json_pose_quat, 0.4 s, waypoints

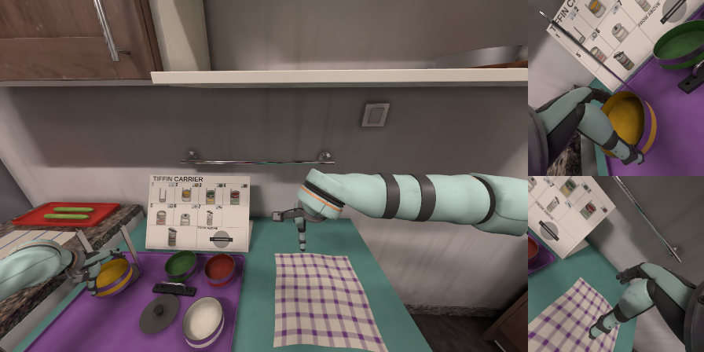R 526 -71 246, 0 0 -100, 100 0 0, 81, tips 13 -10 103, 18 89 104, 3 90 105. L 499 489 83, 0 -1 -100, -100 -5 0, 81, tips 14 12 102, 18 -95 100, 4 -95 101. Base. Camera 170 6 577, 90 4 -43, 4 -100 0
{"right": {"position": [0.526, -0.071, 0.246], "rotation": [0.000, 0.707, 0.707, -0.001], "gripper": 0.081, "thumb": [0.013, -0.010, 0.103], "index": [0.018, 0.089, 0.104], "middle": [0.003, 0.090, 0.105]}, "left": {"position": [0.499, 0.489, 0.083], "rotation": [0.004, 0.725, -0.689, 0.001], "gripper": 0.081, "thumb": [0.014, 0.012, 0.102], "index": [0.018, -0.095, 0.100], "middle": [0.004, -0.095, 0.101]}, "base": [0.000, 0.000, 0.000]}

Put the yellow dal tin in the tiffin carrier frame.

{"right": {"position": [0.526, -0.071, 0.245]}, "left": {"position": [0.542, 0.499, 0.067], "rotation": [-0.002, 0.728, -0.685, 0.003], "gripper": 0.080, "thumb": [0.012, -0.004, 0.105], "index": [0.016, -0.077, 0.105], "middle": [0.005, -0.089, 0.102]}}
